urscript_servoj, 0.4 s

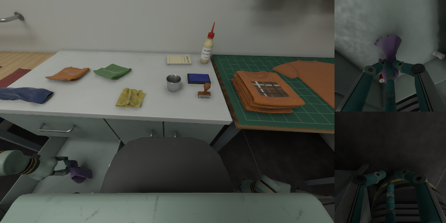R joints -17 73 -51 113 -164 52 73, 132 -418 -20, 0 0 -100, -87 50 0, 24, tips 0 -20 147, 18 10 146, -17 10 147. L joints 95 103 -135 109 -107 53 -14, 218 513 127, 10 -20 -98, 99 -4 11, 1, tips 0 15 146, 7 -1 147, -3 -1 147. Torso joints 137. Base. Head 0 52. Camera 97 0 765, 62 0 -79, 0 -100 0
servoj([-0.2975, 1.2720, -0.8849, 1.9789, -2.8621, 0.9114, 1.2671]) # right
rq_move(212) # right
set_thumb([0.000, -0.020, 0.147]) # right
set_index([0.018, 0.010, 0.146]) # right
set_middle([-0.017, 0.010, 0.147]) # right
servoj([1.6499, 1.8036, -2.3579, 1.9041, -1.8609, 0.9233, -0.2489]) # left
rq_move(253) # left
set_thumb([0.000, 0.015, 0.146]) # left
set_index([0.007, -0.001, 0.147]) # left
set_middle([-0.003, -0.001, 0.147]) # left
set_torso([0.137])
set_base([0.000, 0.000, 0.0000])
set_head([-0.0023, 0.9019])

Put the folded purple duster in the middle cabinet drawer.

servoj([-0.2988, 1.2734, -0.8843, 1.9809, -2.8635, 0.9113, 1.2691]) # right
set_index([0.018, 0.010, 0.147]) # right
servoj([1.4950, 1.6639, -2.2868, 1.8470, -1.7679, 0.7513, -0.1564]) # left
rq_move(235) # left
set_thumb([0.000, -0.001, 0.138]) # left
set_index([-0.017, 0.010, 0.131]) # left
set_middle([0.017, 0.010, 0.131]) # left
set_base([0.000, 0.000, 0.0004])
